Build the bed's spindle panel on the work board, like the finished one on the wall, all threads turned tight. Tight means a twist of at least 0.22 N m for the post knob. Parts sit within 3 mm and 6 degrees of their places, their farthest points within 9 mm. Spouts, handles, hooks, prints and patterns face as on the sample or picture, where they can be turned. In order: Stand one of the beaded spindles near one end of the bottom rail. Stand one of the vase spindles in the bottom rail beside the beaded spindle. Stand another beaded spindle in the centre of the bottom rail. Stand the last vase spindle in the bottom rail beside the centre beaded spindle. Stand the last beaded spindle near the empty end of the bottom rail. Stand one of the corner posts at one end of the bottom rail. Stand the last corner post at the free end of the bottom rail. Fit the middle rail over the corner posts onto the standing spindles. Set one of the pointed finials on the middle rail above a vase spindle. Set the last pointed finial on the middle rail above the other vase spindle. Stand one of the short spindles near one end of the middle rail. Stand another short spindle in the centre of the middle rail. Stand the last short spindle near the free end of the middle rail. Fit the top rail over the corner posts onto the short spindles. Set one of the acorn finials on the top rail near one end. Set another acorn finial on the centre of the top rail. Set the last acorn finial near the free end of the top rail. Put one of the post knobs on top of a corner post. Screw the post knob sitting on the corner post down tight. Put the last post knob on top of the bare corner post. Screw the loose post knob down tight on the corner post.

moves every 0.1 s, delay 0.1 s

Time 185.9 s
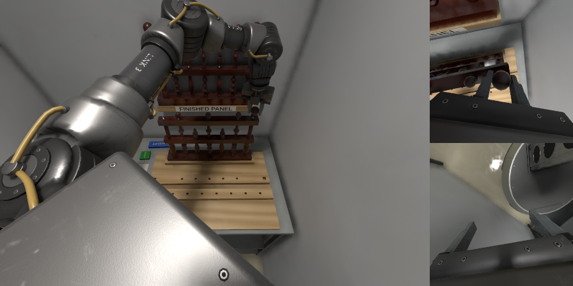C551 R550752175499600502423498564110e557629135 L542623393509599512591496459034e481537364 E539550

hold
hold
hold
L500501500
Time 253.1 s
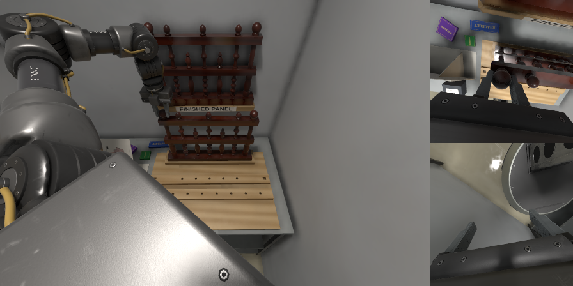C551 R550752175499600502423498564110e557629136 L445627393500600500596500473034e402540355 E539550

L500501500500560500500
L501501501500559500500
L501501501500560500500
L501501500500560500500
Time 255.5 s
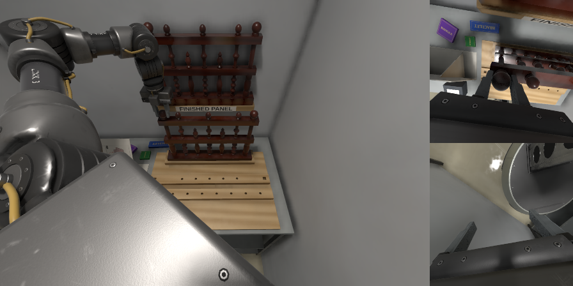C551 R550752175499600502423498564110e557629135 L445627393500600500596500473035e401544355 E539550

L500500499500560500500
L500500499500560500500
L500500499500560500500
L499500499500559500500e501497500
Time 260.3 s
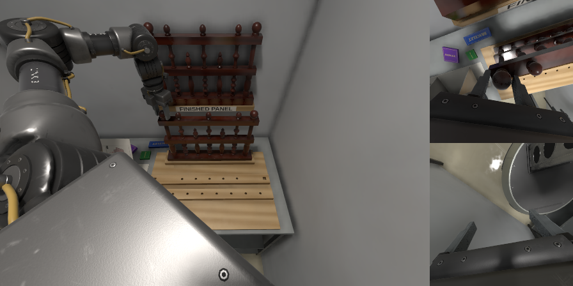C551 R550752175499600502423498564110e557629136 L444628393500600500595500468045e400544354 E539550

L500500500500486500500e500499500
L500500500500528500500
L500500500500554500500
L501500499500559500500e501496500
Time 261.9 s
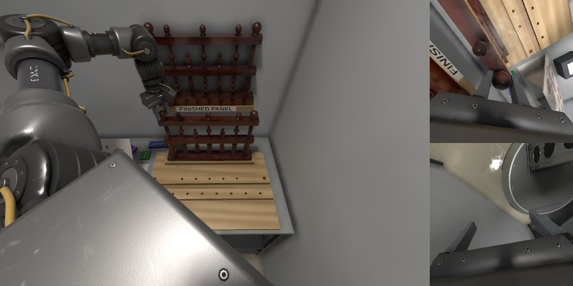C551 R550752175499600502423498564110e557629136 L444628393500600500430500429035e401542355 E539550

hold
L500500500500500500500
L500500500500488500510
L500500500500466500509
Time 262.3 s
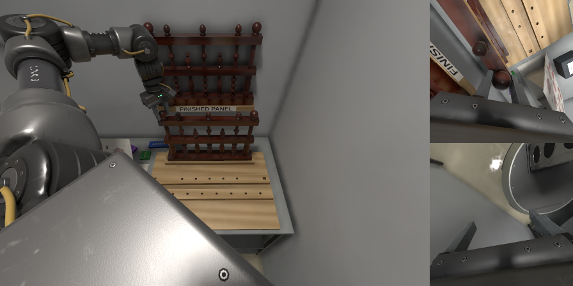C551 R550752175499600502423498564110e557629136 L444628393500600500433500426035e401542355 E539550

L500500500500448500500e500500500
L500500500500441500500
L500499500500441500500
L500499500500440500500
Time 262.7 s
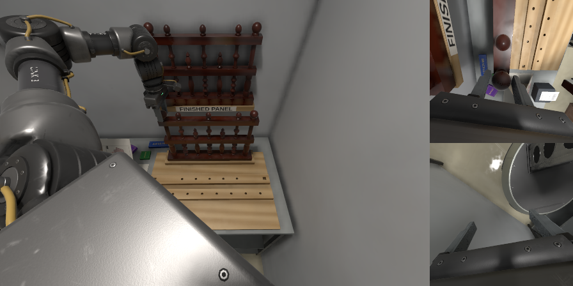C551 R550752175499600502423498564110e557629136 L444628393500600500502500400044e401543354 E539550

L500500499500441500500e500501500
L500500500500440500500
L500500500500440500500
L500500500500440500500
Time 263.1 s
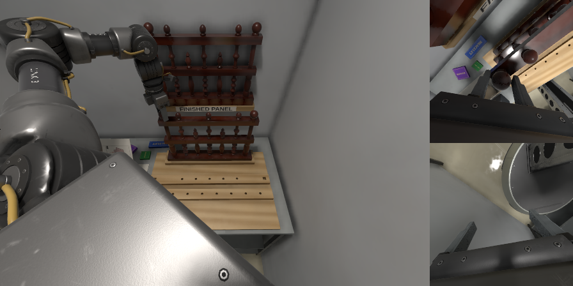C551 R550752175499600502423498564110e557629136 L444628393500600500574500433044e400543354 E539550

L500500500500440500500e500500500
L500500500500440500500
L500500499500465500486
L500500499500508500500
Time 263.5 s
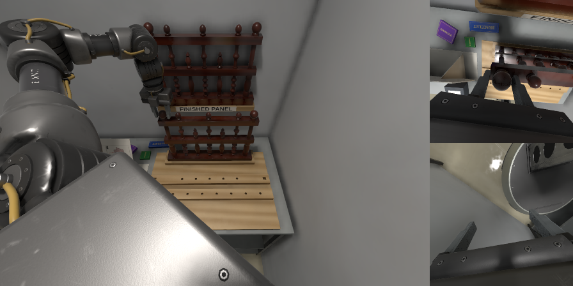C551 R550752175499600502423498564110e557629136 L444628393500600500600500499044e400544354 E539550

L500500500500543500500
L500500500500558500500e501497500
L500500500500560500500
L500500500500560500500
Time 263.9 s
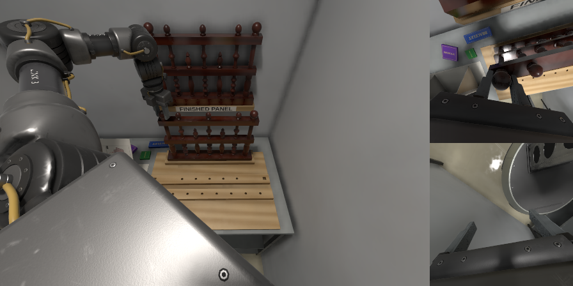C551 R550752175499600502423498564110e557629136 L444628393500600500577500437035e400543354 E539550

L500500500500560500500
L500500500500560500500e503495501
L500500499500560500500
L500500499500560500500
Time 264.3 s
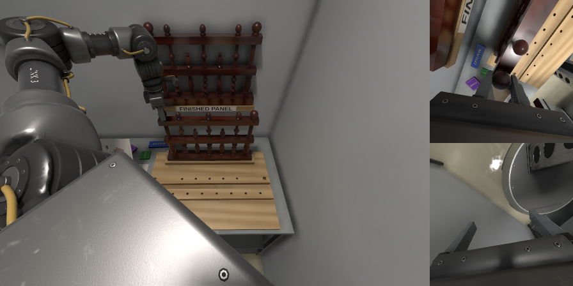C551 R550752175499600502423498564110e557629136 L444628393500600500506500400035e401542354 E539550

L500500499500559500500
L500500500500560500500
L500500500500535500510
L500500500500492500509e503496501
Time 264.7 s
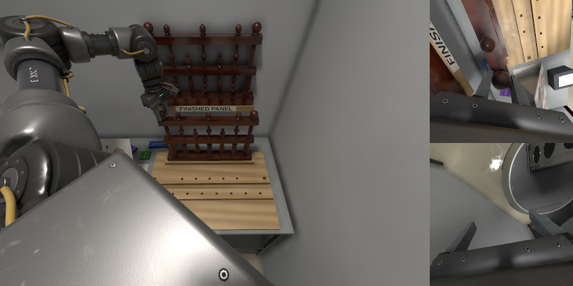C551 R550752175499600502423498564110e557629136 L444628392500600500439500421035e400542354 E539550

L500500500500457500500
L500500500500442500500
L500500500500440500500
L500500500500440500500
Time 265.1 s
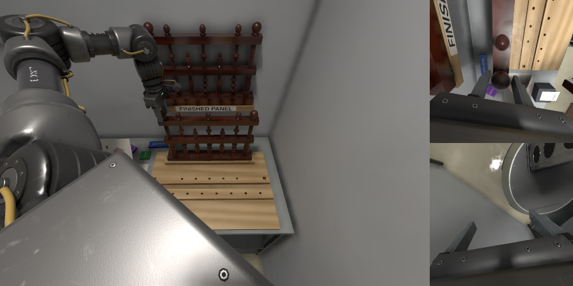C551 R550751175499600502423498564110e557629136 L444628393500600500502500400044e401542354 E539550

L500500500500441500500
L500500500500440500500e500499500
L500500500500439500500
L501499500500441500500
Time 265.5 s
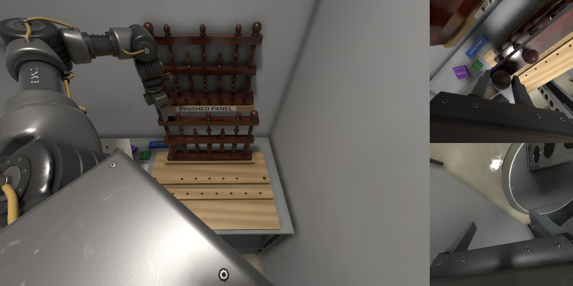C551 R550752175499600502423498564110e557629136 L444628393500600500574500433044e401543354 E539550

L500500499500441500500
L500500500500440500500
L500500500500464500486
L500500500500508500500e500498500
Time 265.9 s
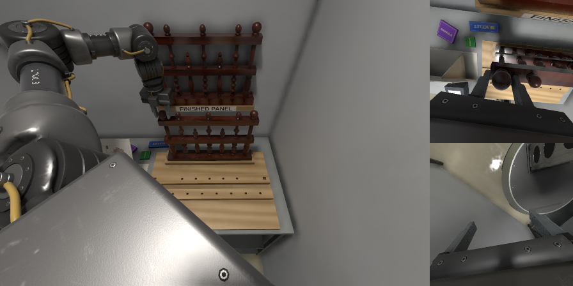C551 R550752175499600502423498564110e557629136 L444628392499600500600501499040e401544355 E539550

L500500500500544499500
L500500500500558500500
L500500499500559500500e501497500
L501500499500560500500
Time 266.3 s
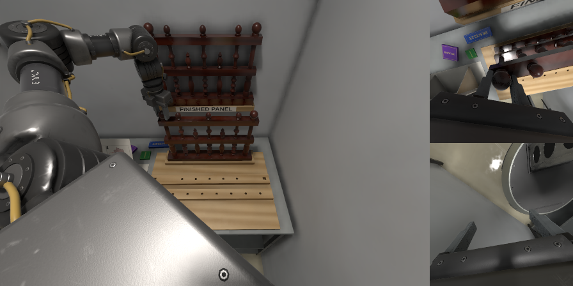C551 R550752175499600502423498564110e557629136 L444628393500600500577500436035e400544354 E539550

L500500500500560500500
L500500500499560500500
L500500500499560500500e501496500
L501500499500560500500
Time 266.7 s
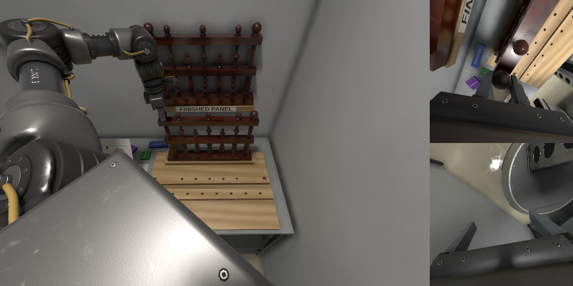C551 R550752175499600502423498564110e557629136 L444628393500600500506500400035e401543354 E539550

L500500499500559500500
L500500499499560500500e500497500
L500500500499548500500
L500500500500526500500
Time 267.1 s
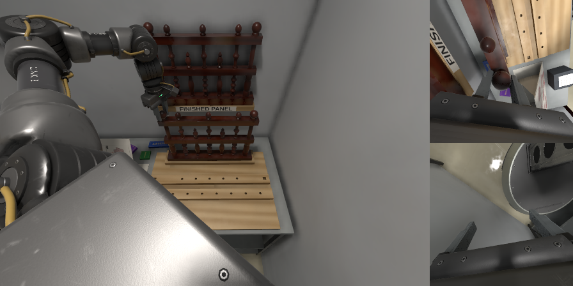C551 R550752175499600502423498564110e557629136 L444628392500600500435500424035e401542354 E539550

L500500500500508500500
hold
hold
L500500500500477500510
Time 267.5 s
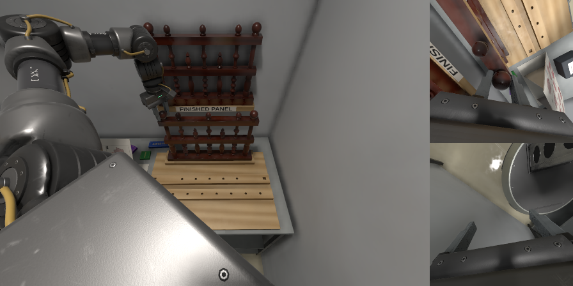C551 R550752175499600502423498564110e557629136 L444628393500600500429500429035e401542354 E539550

L500500500500454500509
L500500500500441500500e500500500
L500500500500441500500
L500499500500440500500
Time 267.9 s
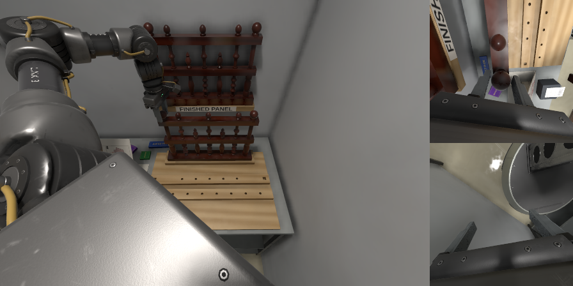C551 R550752175499600502423498564110e557629136 L444628393500600500491500400044e401542354 E539550

L500500499500440500500
L500500500500441500500
L500500500500441500500e500500500
L500500500500440500500
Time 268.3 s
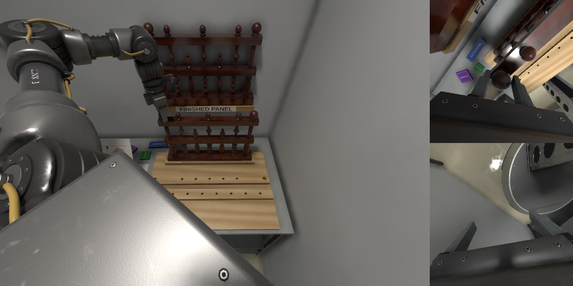C551 R550752175499600502423498564110e557629136 L444628392500600500567500426044e400544354 E539550

L501499500500441500500
L500500500500440500500
L500500500500447500486
L500500500500485500500e501497500
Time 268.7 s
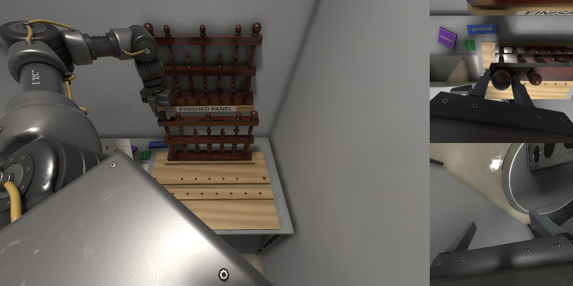C551 R550752175499600502423498564110e557629136 L444628393500600500600500495044e400545355 E539550

L500500500500528500500
L500499500500554500500
L500500499500560500500
L500500499500559500500
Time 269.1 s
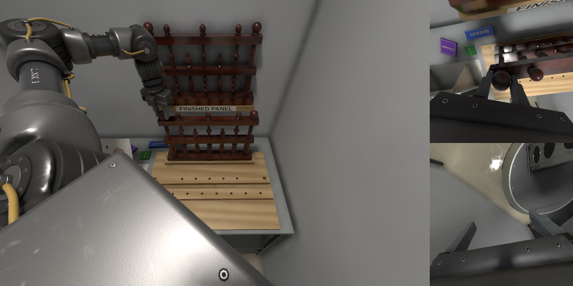C551 R550751175499600502423498564110e557629135 L444628393500600500583500445035e400544354 E539550

L500500499500560500500e501496500
L500500499500560500500
L500500500499560500500
L500500500499560500500
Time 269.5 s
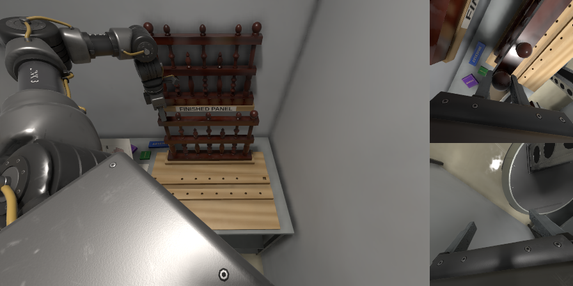C551 R550752175499600502423498564110e557629136 L444628393500600501517501401035e401543354 E539550

L500500500499560500500e502497501
L500500499500560500500
L500500499500553500510
L500500499500515500509
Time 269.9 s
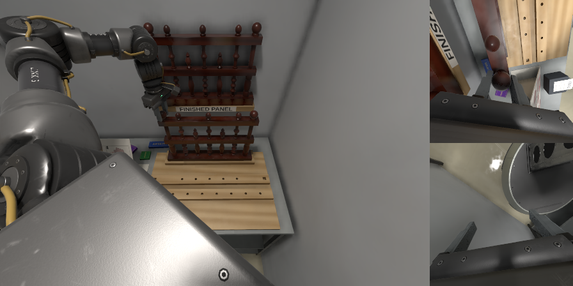C551 R550752175499600502423498564110e557629136 L444629392500600500441500419037e401542354 E539550

L500500500500472500500e501497500
L500500500500446500500
L501499500500441500500
L500499500500440500500
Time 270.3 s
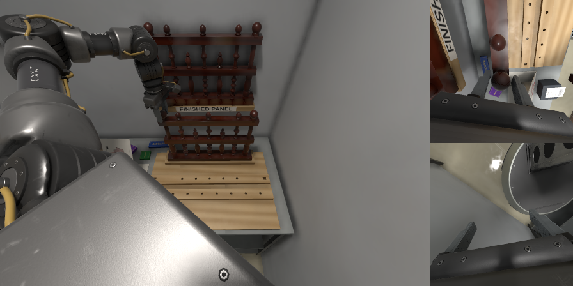C551 R550752175499600502423498564110e557629136 L444628392500600500491500400044e401542354 E539550

L500500500500440500500
L499500500500441500500
L500500500500440500500e500500500
L501500500500440500500
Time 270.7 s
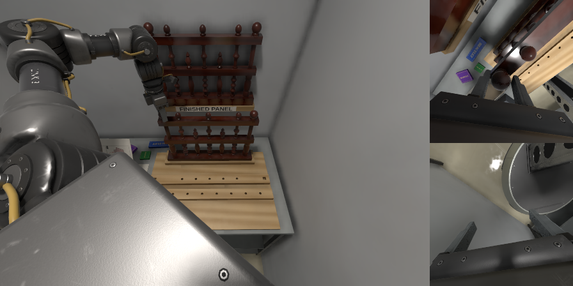C551 R550752175499600502423498564110e557629136 L444628392500600500567500426044e401544354 E539550

L501499500500441500500
L500500500500440500500
L500500500500448500486e498499499
L499500499500486500500
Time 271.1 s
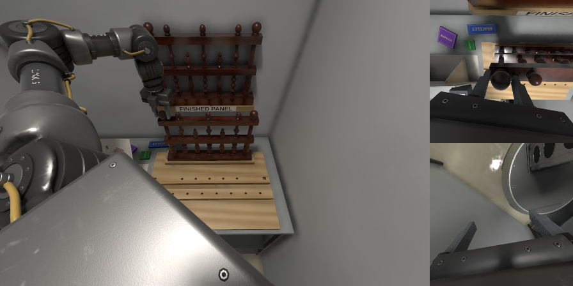C551 R550752175499600502423498564110e557629136 L444628392499600500600501496044e401544355 E539550

L500499500500528500500
L500500500500554500500
L501500500500559500500
L501500500500560500500e500498500
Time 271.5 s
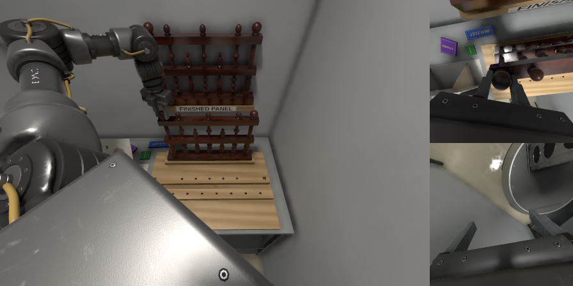C551 R550752175499600502423498564110e557629136 L444628393500600500583501444035e400544354 E539550

L501500500500560500500
L500500500499560500500
L500500499499560500500e501496500
L500500499499560500500
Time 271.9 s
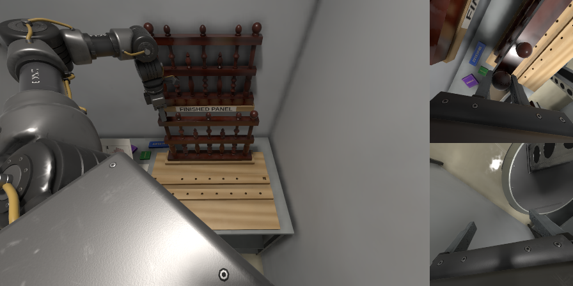C551 R550752175499600502423498564110e557629136 L444628393500600500517500401035e401543354 E539550

L500500499499560500500
L500500499499560500500
L500500499499556500500e501496500
L500500499500536500500
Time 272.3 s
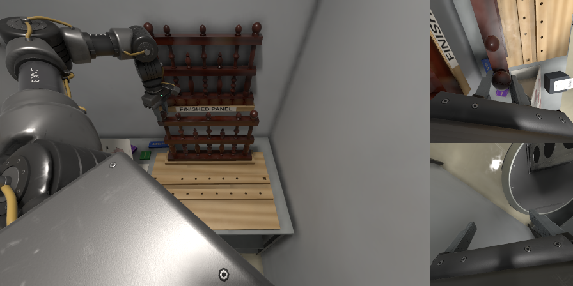C551 R550752175499600502423498564110e557629136 L444628392500600500440500420035e401542354 E539550

L500500500500516500500
L500500500
hold
hold
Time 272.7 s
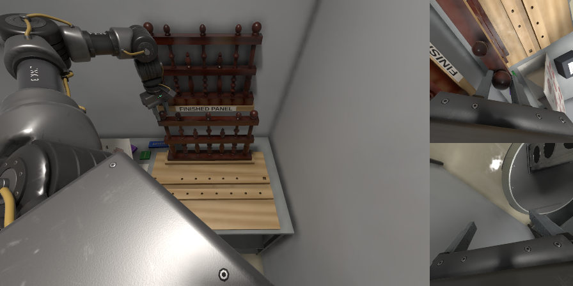C551 R550752175499600502423498564110e557629136 L444628393500600500429500429035e401541354 E539550

L500500500500477500510
L500500500500454500509
L500500500500441500500
L500500500500440500500e500500500
